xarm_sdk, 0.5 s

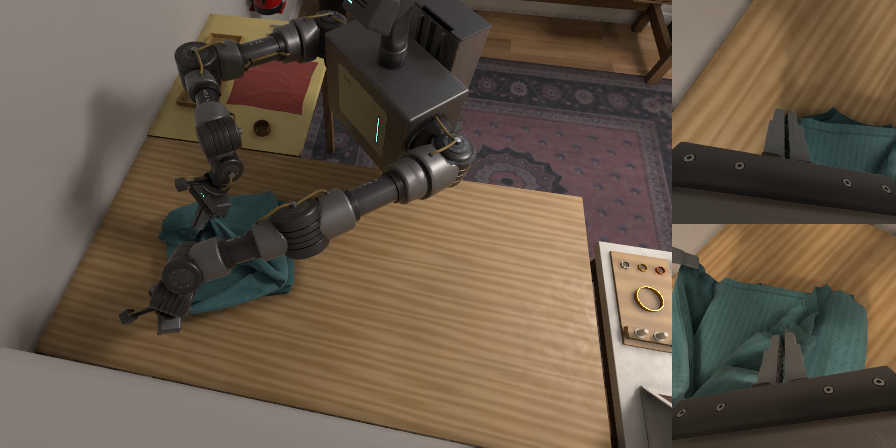R 640 -16 124, 65 6 -76, 13 -99 3, 5. L 813 155 89, 39 -26 -88, -37 -92 11, 2. Base. Camera 553 583 1016, -22 -40 -89, -85 53 -3
right.set_servo_cartesian([640.0, -16.3, 124.5, 177.5, -40.4, 9.2])
right.set_gripper_position(37)
left.set_servo_cartesian([812.9, 155.2, 89.2, 173.0, -27.2, -18.9])
left.set_gripper_position(17)
base.move(0.0, 0.0, 0.0)

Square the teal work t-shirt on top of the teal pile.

right.set_servo_cartesian([639.9, -15.9, 124.6, 177.5, -40.4, 9.2])
right.set_gripper_position(0)
left.set_servo_cartesian([800.5, 128.4, 107.9, 168.1, -26.5, -16.7])
left.set_gripper_position(0)
base.move(-0.2, 0.0, 0.0)
